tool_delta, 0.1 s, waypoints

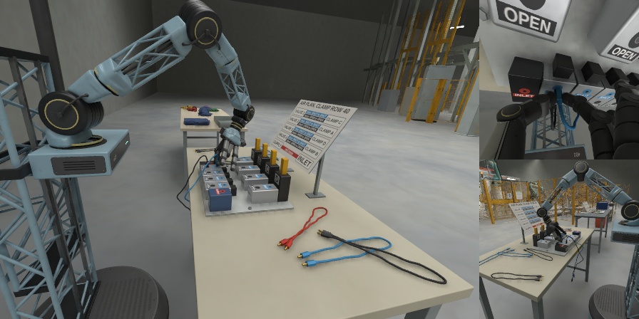R -86 362 1023, -41 84 -36, 51 -11 -85, 5, tips 0 -16 174, 30 104 173, 0 13 177, -30 103 173. Base. Camera 1309, 2 32 95, 100 -5 0

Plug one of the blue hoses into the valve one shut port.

R505499508500501500495t500528485i500501500m500454470r500506496 B500500500
